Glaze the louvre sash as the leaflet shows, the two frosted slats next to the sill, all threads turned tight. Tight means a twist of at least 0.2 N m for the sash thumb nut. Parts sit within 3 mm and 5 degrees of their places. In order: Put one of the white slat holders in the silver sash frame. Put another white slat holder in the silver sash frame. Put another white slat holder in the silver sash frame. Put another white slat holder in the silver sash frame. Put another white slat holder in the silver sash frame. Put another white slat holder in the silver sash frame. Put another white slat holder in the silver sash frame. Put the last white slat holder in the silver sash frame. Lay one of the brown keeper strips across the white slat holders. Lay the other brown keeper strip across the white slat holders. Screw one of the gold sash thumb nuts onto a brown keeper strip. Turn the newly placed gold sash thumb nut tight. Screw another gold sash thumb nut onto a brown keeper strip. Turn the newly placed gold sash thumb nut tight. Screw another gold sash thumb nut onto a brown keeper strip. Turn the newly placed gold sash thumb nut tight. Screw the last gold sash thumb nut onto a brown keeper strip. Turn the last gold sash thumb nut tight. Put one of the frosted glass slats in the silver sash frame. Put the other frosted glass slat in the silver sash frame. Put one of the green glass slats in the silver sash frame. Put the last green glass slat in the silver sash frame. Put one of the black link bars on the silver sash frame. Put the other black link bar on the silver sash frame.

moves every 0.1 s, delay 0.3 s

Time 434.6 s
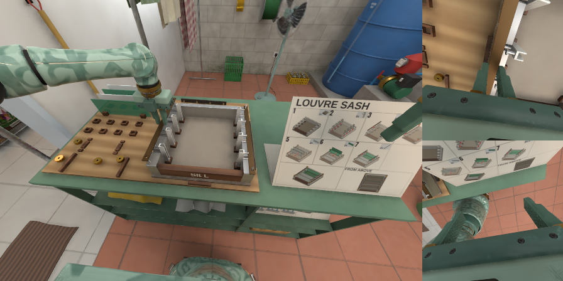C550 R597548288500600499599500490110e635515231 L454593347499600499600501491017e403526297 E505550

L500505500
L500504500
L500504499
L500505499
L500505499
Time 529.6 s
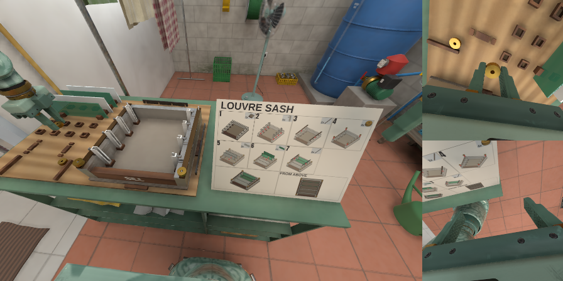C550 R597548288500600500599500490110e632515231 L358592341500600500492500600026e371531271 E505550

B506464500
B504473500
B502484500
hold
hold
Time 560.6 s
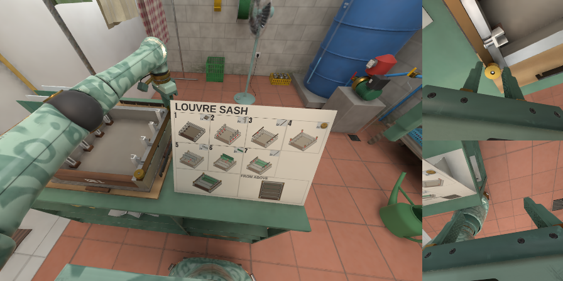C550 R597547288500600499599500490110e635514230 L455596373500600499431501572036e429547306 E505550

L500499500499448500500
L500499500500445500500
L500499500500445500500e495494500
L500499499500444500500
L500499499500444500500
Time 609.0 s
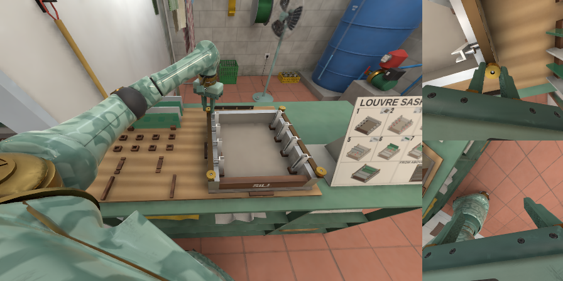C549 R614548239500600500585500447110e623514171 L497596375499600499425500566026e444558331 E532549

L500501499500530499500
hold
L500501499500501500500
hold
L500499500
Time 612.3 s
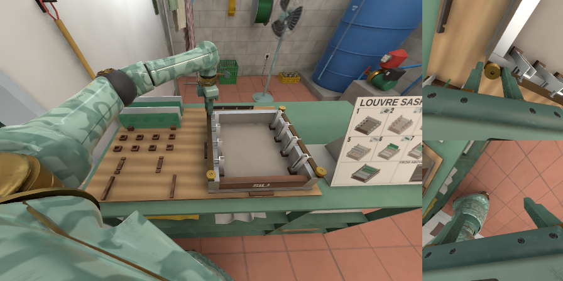C549 R614548239500600500585500447110e622514171 L497597375500600501540501408035e439546332 E532549

L500499500500445500500
L499499499499445500500
L499499499499444500500
L500499500500444500500
L500499500500445500500
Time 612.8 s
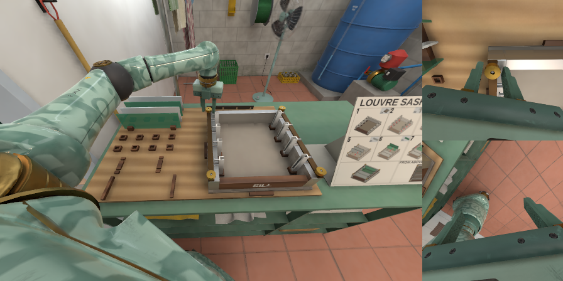C549 R614548239500600500585500447110e623514171 L497597375499600501600501490035e439541333 E532549

L500499500500447500500
L500500499500465500500
hold
hold
L499499500
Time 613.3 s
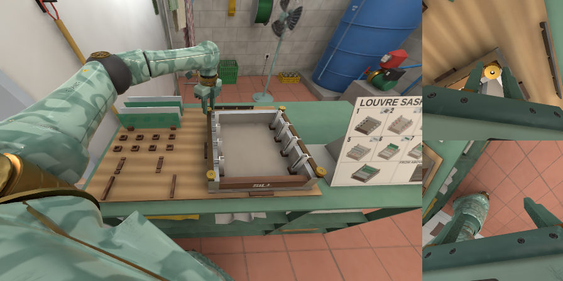C549 R614548239500600500585500447110e623514171 L497597375499600500562501579035e439537333 E532549

L499499500500500500465
hold
hold
hold
L500499499500503500500
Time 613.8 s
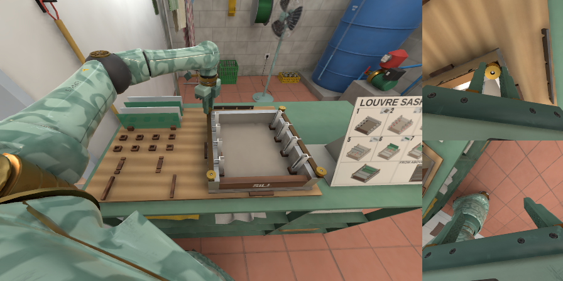C549 R614548239500600500585500447110e623514171 L497597375499600500558501582026e439536333 E532549

L500499499500521500500
L500500499500543500500
L500500499500554500500
L500500499500555499500
L500500499500555499500
L500500499501556500500
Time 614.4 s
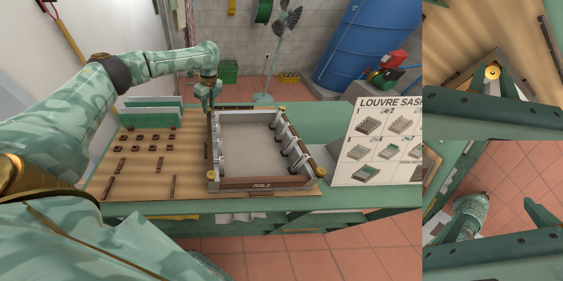C549 R614548239500600500585500447110e623514171 L497597375499600500587501549026e439539333 E532549

L500500499501556500500
L500500499500555500500
L500500499500555500500
L500500499500556500500
L500500499500556500500
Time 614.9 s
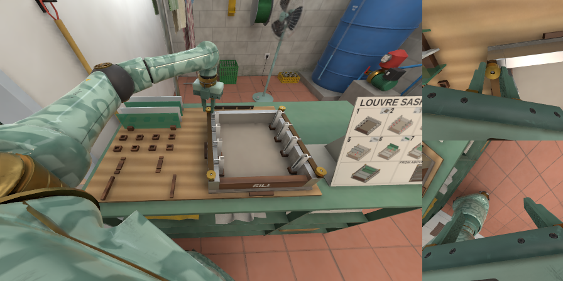C549 R614548239500600500585500447110e623514171 L497597375500600501591501458026e439543333 E532549

L500500499500556499500
L500500499500555499500
L500500499501555500500
L500500499501556500500
L500500499501556499500
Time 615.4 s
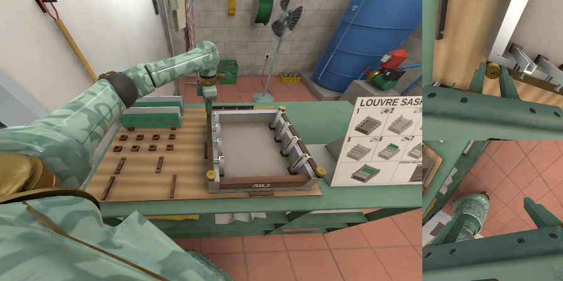C549 R614548239500600500585500447110e623514171 L497597375500600500508500400025e439548332 E532549

L500500499501555499500
L500501499501555499500
L500501499501556499500
L500501499501556499500
L500501498501556500500
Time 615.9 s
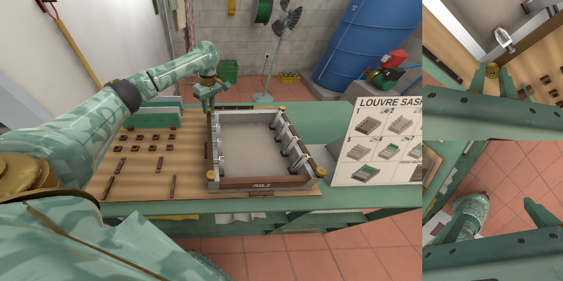C549 R614548239500600500585500447110e623514171 L497597375500600500417500444024e441552332 E532549

L500501498501555500500
L500501498500555499500
L500501498500556499500
L499501498500556500500
L499501499500553500500
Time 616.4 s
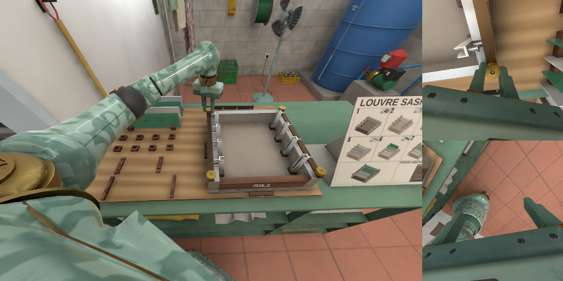C549 R614548239500600499585500447110e623514171 L497597375500600500411500545024e443557331 E532549

L499501499500534500500
L499501499500513500500
hold
hold
L500499500500500500500
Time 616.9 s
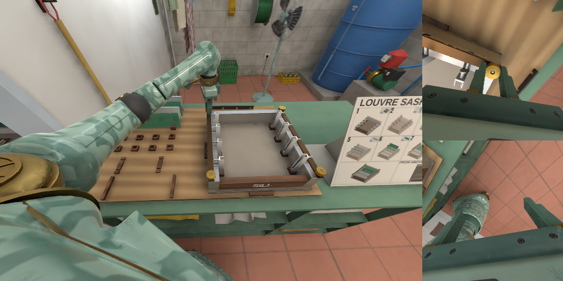C549 R614548239500600500585500447110e622514171 L497597375499600500483500599024e445561330 E532549

hold
hold
hold
L499499499500500500511
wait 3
L500500500500499500500
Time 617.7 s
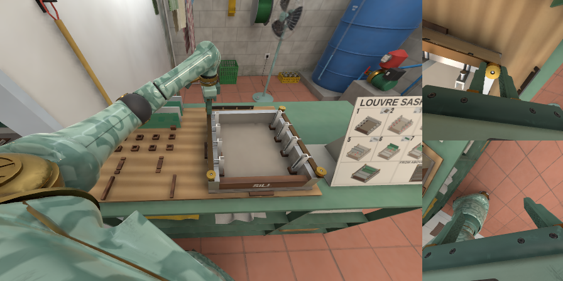C549 R614548239500600500585500447110e622514171 L497596375499600500485500599036e445561330 E532549

L500500500500482500500
L500501499500459500500
L499500499499447500500
L499500499499445500500
L500499500500445500500
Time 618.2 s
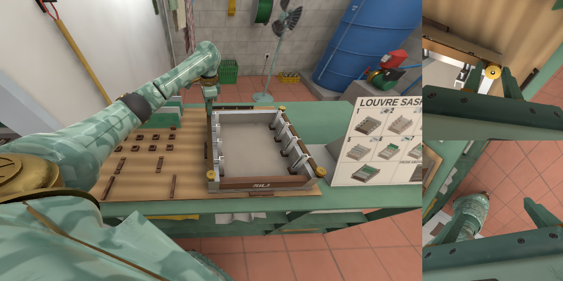C549 R614548239500600500585500447110e622514171 L497597375499600500474500597035e445560330 E532549

L500499500500445500500
L500499499500445500500
L499499499499444500500
L500499500499444500500
L500499500499444500500
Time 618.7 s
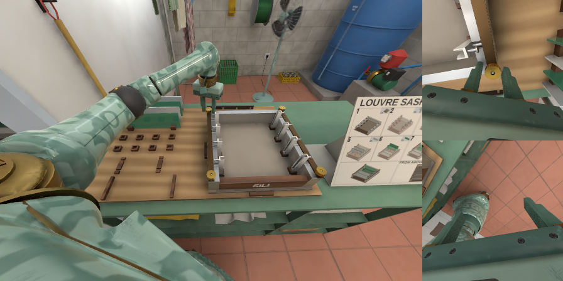C549 R614548239500600500585500447110e622514171 L497597375500600500404500528035e442555331 E532549

L500499500500445500500
L500499500500445501500
L500499499499445500500
L500499499499444500500
L499500500499445500500
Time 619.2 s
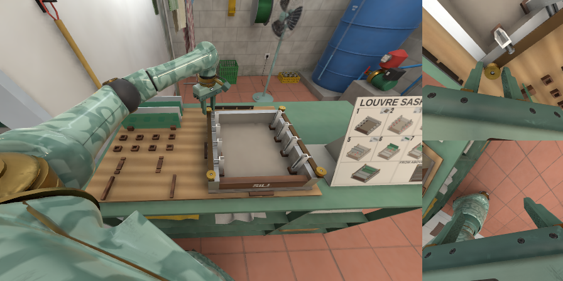C549 R614548239500600500585500447110e623514171 L497597375501600500437501422035e440550332 E532549

L499499500500445500500
L499499500500444500500
L500499500499444500500
L500499500499445500500
L500499499500445500500
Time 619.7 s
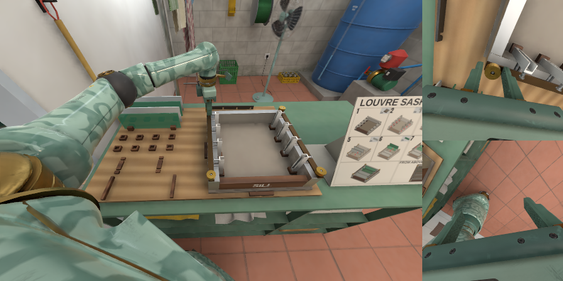C549 R614548239500600500585500447110e623514171 L497597375500600501526501404035e439546332 E532549

L499499499500445500500
L500499499499444500500
L500499500499444500500
L500499500500445500500
L500499500500445500500
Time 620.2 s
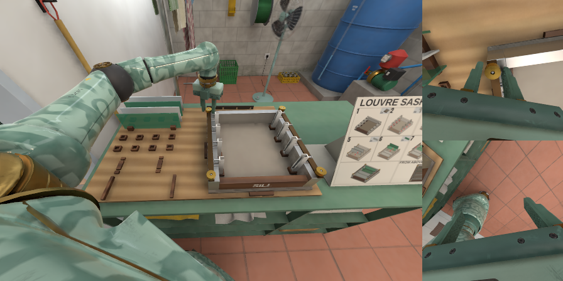C549 R614548239500600500585500447110e623514171 L497597375499600501599501486035e439541333 E532549

L499499499500445500500
L500499499500461500500
L500499500500484500500
hold
hold
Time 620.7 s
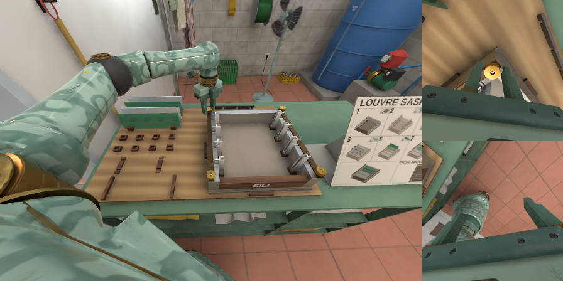C549 R614548239500600500585500447110e622514171 L497597375499600500564501577035e439537333 E532549

L499499499500500499465
hold
hold
hold
L500500500500501500500
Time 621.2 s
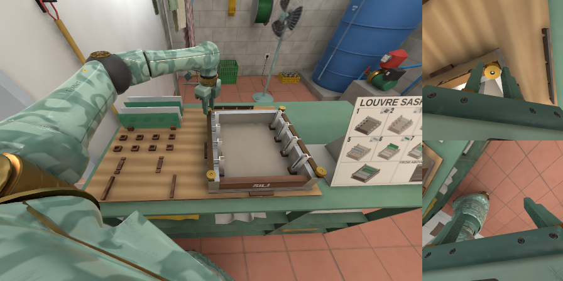C549 R614548239500600500585500447110e622514171 L497597375499600500558500582024e439537333 E532549

L500500500500516500500
L499500500500536500500
L499500500501548500500
L499500500501551500500
L500500500501550500500
L500500500501550500500
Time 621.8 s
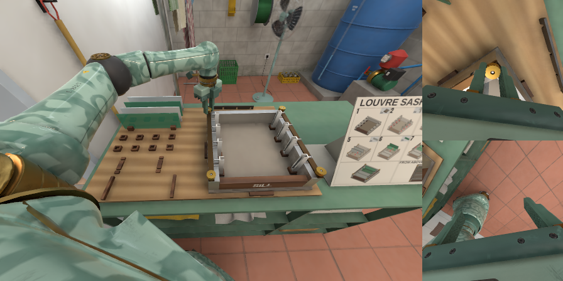C549 R614548239500600500585500447110e623514171 L497597375500600500577500564024e439538333 E532549

L500500500501551500500
L500500500501551500500
L500500500500551500500
L500500500500551500500
L500500500501550499500
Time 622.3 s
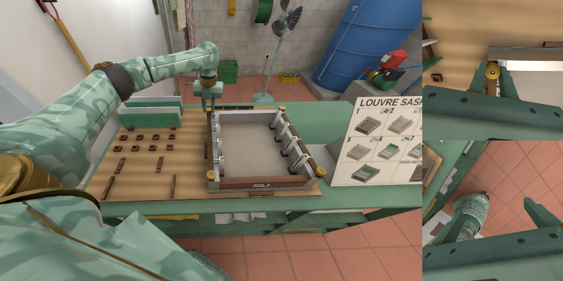C549 R614548239500600500585500447110e623514171 L497597375500600500596501473024e439542333 E532549

L500500499501551499500
L500500499500551500500
L500500499500550500500
L500500499500540500500
L500500499500527500500
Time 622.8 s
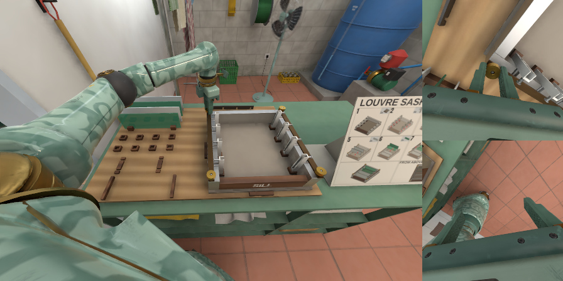C549 R614548239500600500585500447110e623514171 L497597375500600501532500405024e439547332 E532549

L500500499500519499500
L500500499501517499500
L500500499501516500500
L500500499500516500500
L500500499500517500500
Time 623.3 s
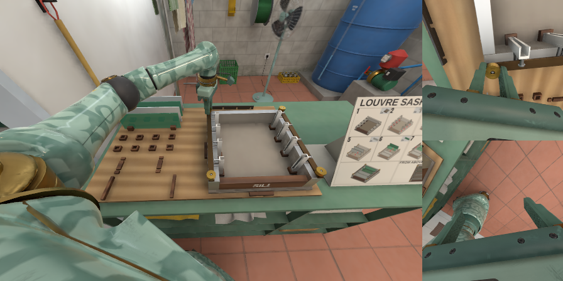C549 R614548239500600500585500447110e622514171 L497597375501600500464500407024e440550332 E532549

L500500499500517500500
L500500499500516500500
L500500499500516500500
L500500499500517500500
L500500499500517500500
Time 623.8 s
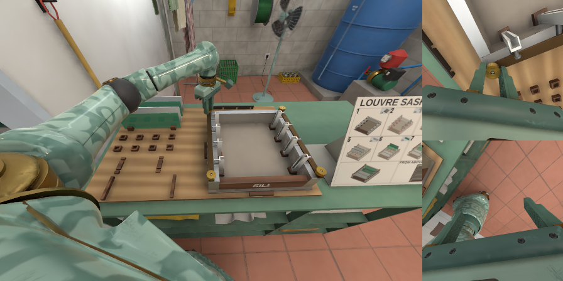C549 R614548239500600500585500447110e623514171 L497597375500600500437500423024e440551332 E532549

L500500499500516500500
L500500499500516499500
L500500499500512499500
hold
hold
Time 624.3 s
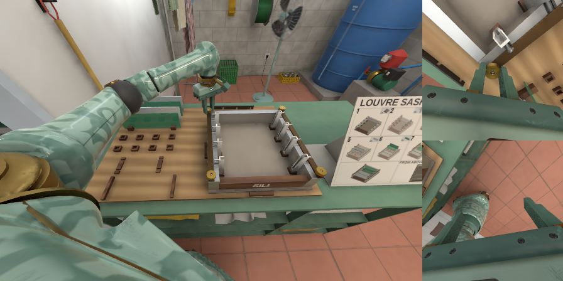C549 R614548239500600500585500447110e623514171 L497597375500600500418500443024e441552332 E532549

L500500499501508500500
L500500499501515500500
L500500499500517500500
L500500499500517500500
L500500499500518499500
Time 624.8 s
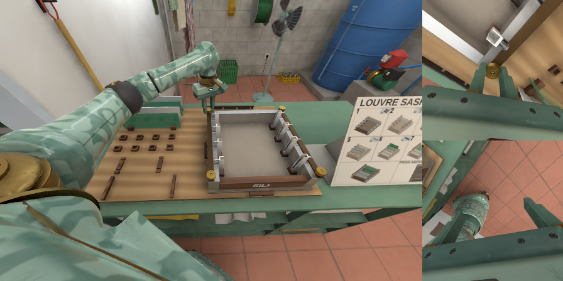C549 R614548239500600500585500447110e623514171 L497597375500600500409500458024e441553331 E532549

L500500499500518499500
L499500500500513500500
L499500500500508500500
L500500500500507500500
L500500500501506500500
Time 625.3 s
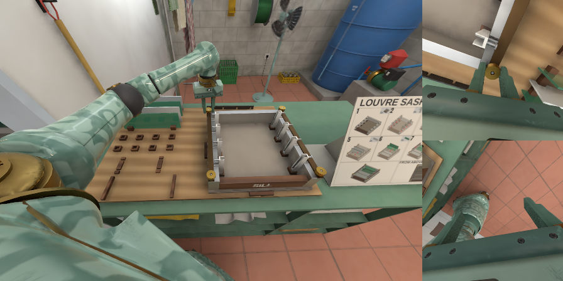C549 R614548239500600500585500447110e623514171 L497597375501600499401500485026e441554331 E532549

L500500500501506500500
L499500500500507500500
L500500499500511500500
L500500499500515500500
L500500500500517499500
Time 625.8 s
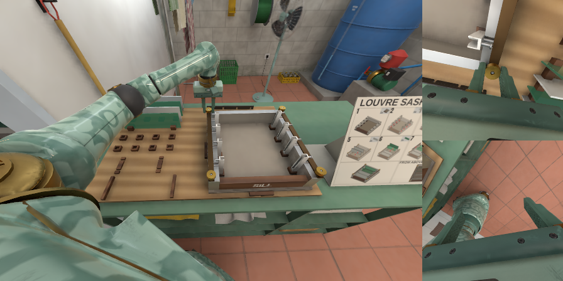C549 R614548239500600500585500447110e623514171 L497597375500600500400500499026e442555331 E532549

L500500500500517499500
L500500499500517500500
L500500499500517500500
L500500500500516499500
L500500500500516499500
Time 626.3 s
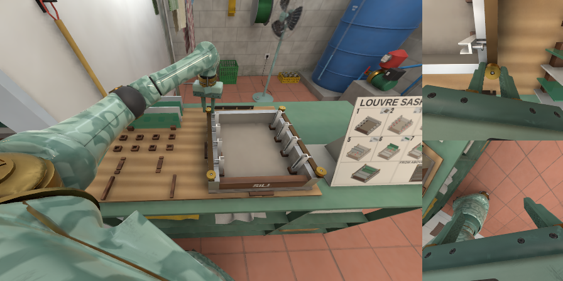C549 R614548239500600500585500447110e623514171 L497597375500600499403500524026e442556331 E532549

L500500499501516500500
L500500499501517500500
L500500499500518499500
L500500500500517499500
L500500500500513500500
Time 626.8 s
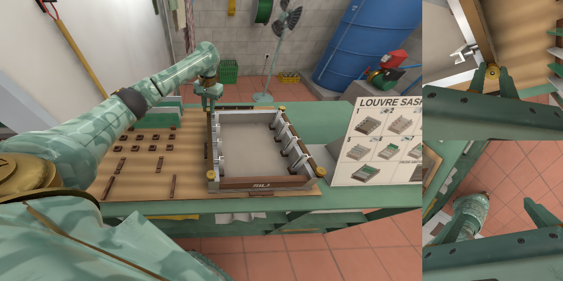C549 R614548239500600500585500447110e622514171 L497597375500600500415500552025e443557331 E532549

L500500499500508500500
L500500499500506500500
L500500499500506500500
L500500499500506500500
L500500499500507500500
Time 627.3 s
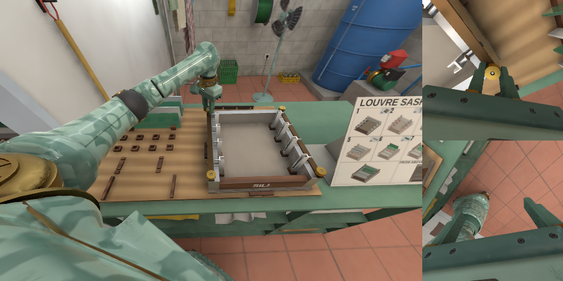C549 R614548239500600500585500447110e623514171 L497597375500600500431500573026e444559330 E532549

L500500500500511499500
L500500500500515499500
L500500499500516500500
L500499499500517500500
L500499499500517500500
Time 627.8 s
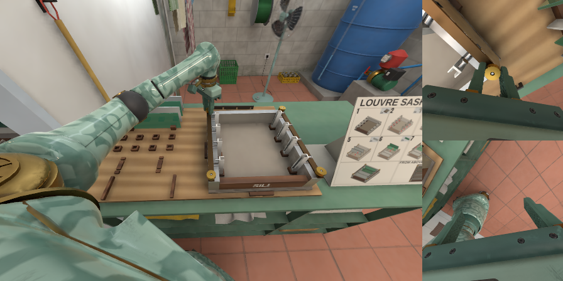C549 R614548239500600500585500447110e623514171 L497597375500600500441500581026e444559330 E532549

L500499499500516500500
L500500499500516500500
L501500499500516499500
L501500499499511499500
hold
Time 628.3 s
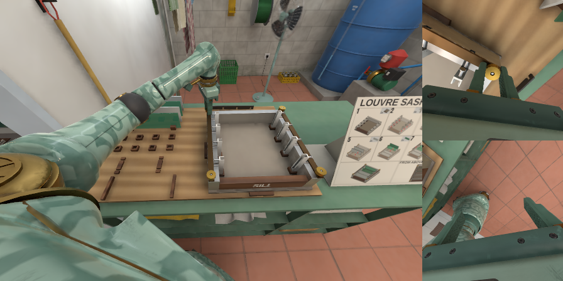C549 R614548239500600500585500447110e623514171 L497597375499600500469500595025e445561330 E532549

L500499499500501500500
hold
L500499499500501500510
hold
L500499499500500500500
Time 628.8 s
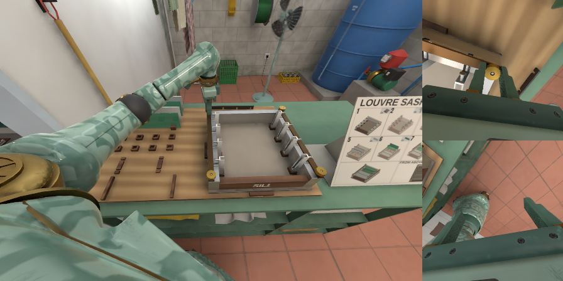C549 R614548239500600500585500447110e623514171 L497597375500600500483500599025e445561330 E532549

hold
L499500500500496500500
L499500500500478500500
L500499500500459500500
L500499500500450500500
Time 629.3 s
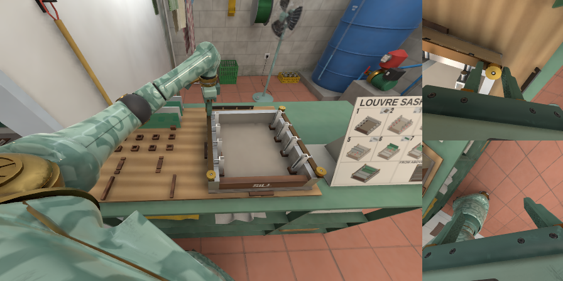C549 R614548239500600500585500447110e623514171 L497597375500600499482501598035e445561330 E532549

L500499500499448500500
L500499500499449500500
L500499499499449500500
L500499499500448500500
L499499500500452501500
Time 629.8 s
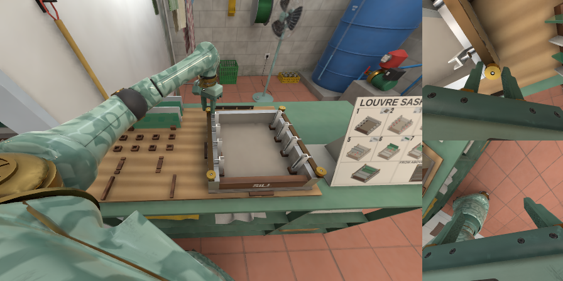C549 R614548239500600500585500447110e623514171 L497597375500600499412501548035e443557331 E532549

L499499500500471500500
L500500499500490500500
hold
L500499500
L500499500500500500465
